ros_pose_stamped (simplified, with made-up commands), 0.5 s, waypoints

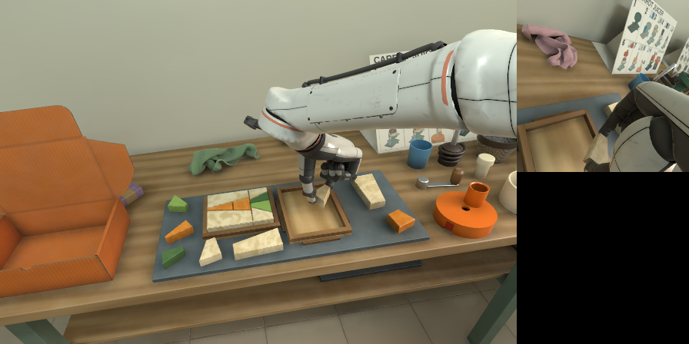R 522 218 82, 0 -1 -100, 75 -66 0, 27, tips 21 33 177, 21 100 178, 9 63 94, -14 59 84, -30 58 76. Base. Camera -57 293 571, 80 10 -59, 6 -99 -8
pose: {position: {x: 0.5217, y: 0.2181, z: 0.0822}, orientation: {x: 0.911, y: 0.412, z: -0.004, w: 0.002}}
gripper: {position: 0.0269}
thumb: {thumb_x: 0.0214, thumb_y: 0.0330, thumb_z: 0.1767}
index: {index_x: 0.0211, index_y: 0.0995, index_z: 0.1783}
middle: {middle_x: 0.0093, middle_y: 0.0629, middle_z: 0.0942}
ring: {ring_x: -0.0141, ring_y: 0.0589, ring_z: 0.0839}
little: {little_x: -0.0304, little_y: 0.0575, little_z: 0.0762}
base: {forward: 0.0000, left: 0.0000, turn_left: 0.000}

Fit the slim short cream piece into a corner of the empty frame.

pose: {position: {x: 0.5484, y: 0.2726, z: 0.0778}, orientation: {x: 0.725, y: 0.689, z: 0.001, w: 0.000}}
gripper: {position: 0.0105}
thumb: {thumb_x: 0.0220, thumb_y: 0.0388, thumb_z: 0.1758}
index: {index_x: 0.0219, index_y: 0.0939, index_z: 0.1774}
middle: {middle_x: 0.0093, middle_y: 0.0626, middle_z: 0.0926}
ring: {ring_x: -0.0146, ring_y: 0.0594, ring_z: 0.0824}
little: {little_x: -0.0297, little_y: 0.0573, little_z: 0.0757}
base: {forward: 0.0002, left: 0.0003, turn_left: 0.000}
